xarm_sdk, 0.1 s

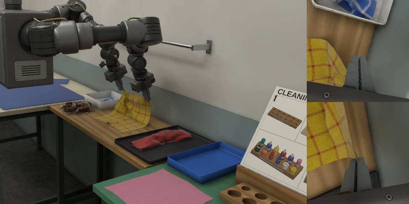R 627 -134 139, 41 7 -91, 91 0 41, 2. L 625 102 140, 41 10 -91, 91 -1 41, 1. Base. Camera -414 -1451 598, 61 74 -27, 78 -62 5
right.set_servo_cartesian([627.0, -134.1, 139.3, 155.8, -3.6, 91.6])
right.set_gripper_position(15)
left.set_servo_cartesian([625.4, 101.9, 140.2, 155.6, -5.3, 92.1])
left.set_gripper_position(10)
base.move(0.0, 0.0, 0.0)

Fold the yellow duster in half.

right.set_servo_cartesian([649.2, -134.3, 115.8, 155.2, -3.9, 91.7])
right.set_gripper_position(3)
left.set_servo_cartesian([647.8, 101.9, 117.5, 155.0, -4.3, 91.7])
left.set_gripper_position(0)
